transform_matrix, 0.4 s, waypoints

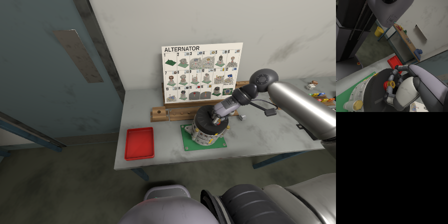R 356 -233 195, 0 -1 -100, -17 99 -1, 2, tips 13 27 90, 21 48 91, 5 36 57, -8 34 51. Base. Head -6 54. Camera 124 -10 616, 58 -6 -81, -10 -100 0
matrix: -0.985 -0.171 0.000 0.356 -0.171 0.985 -0.011 -0.233 0.002 -0.011 -1.000 0.195; gripper: 0.002; thumb: 0.013 0.027 0.090; index: 0.021 0.048 0.091; middle: 0.005 0.036 0.057; ring: -0.008 0.034 0.051
base: 0.000 0.000 0.000
head: -0.098 0.949

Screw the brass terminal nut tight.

matrix: -0.995 0.101 -0.001 0.353 0.101 0.995 -0.005 -0.231 0.001 -0.005 -1.000 0.196; gripper: 0.000; thumb: 0.014 0.026 0.090; index: 0.020 0.049 0.091
